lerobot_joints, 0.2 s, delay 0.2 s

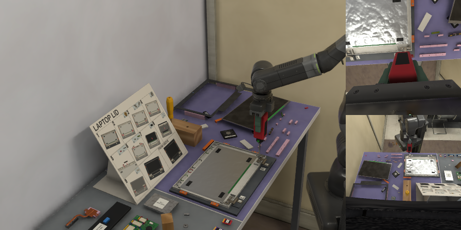R joints -78 9 103 0 68 17, 193 315 183, 0 0 -100, 87 -49 0, 42. Torso joints 428. Base. Camera -1283 527 1142, 85 7 -52, 4 -100 -7
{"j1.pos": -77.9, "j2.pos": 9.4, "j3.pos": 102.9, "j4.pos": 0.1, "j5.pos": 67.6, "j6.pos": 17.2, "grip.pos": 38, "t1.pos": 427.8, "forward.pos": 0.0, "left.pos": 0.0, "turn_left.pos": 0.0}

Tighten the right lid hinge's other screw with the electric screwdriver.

{"j1.pos": -75.0, "j2.pos": 8.7, "j3.pos": 102.4, "j4.pos": 0.0, "j5.pos": 69.1, "j6.pos": 15.2, "grip.pos": 29, "t1.pos": 428.6, "forward.pos": 0.0, "left.pos": -0.1, "turn_left.pos": 0.0}
